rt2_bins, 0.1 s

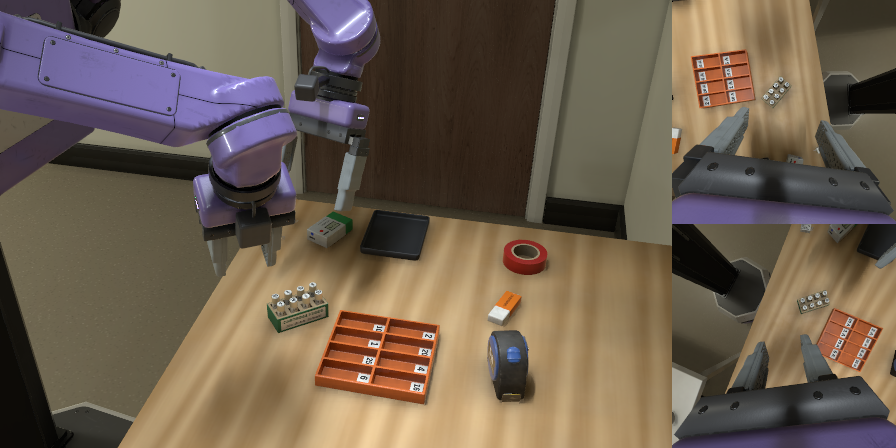R 507 -72 976, -23 26 -94, 75 66 0, 46. L 506 112 956, -7 -43 -90, -98 20 -1, 94. Camera 877 -688 1486, -32 77 -55, 93 38 -1

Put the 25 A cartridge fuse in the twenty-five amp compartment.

0 129 137 119 137 134 112 147 126 124 119 115 127 153 0
